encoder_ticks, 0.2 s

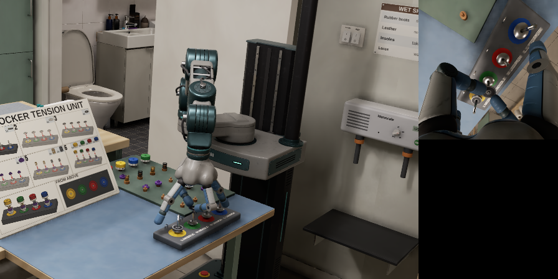R joints 28 -66 49 64 0 66 -36, 599 233 58, 0 0 -100, 27 96 0, 17, tips 0 -17 128, 110 0 149, 0 18 128, -109 0 149. Torso joints 586. Base. Camera 1753 1059 722, -78 -54 -31, -59 80 9
2363,1297,2610,2779,2047,2802,1639,17,0,-17,128,110,0,149,0,18,128,-109,0,149,586,0,0,2048

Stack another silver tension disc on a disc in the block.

2363,1297,2616,2781,2047,2794,1639,2,0,-15,126,110,0,149,0,15,126,-110,0,149,586,0,0,2048
